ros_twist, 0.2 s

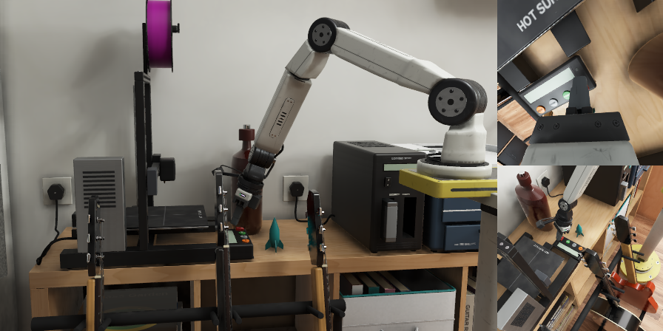R 498 -376 73, 34 -15 -93, -42 -91 0, 0. Camera 647 877 406, -14 -98 -15, -99 14 0

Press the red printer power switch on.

twist: {linear: {x: -0.002, y: 0.000, z: -0.034}, angular: {x: 0.00, y: 0.00, z: 0.00}}
gripper: {position: 0.000}
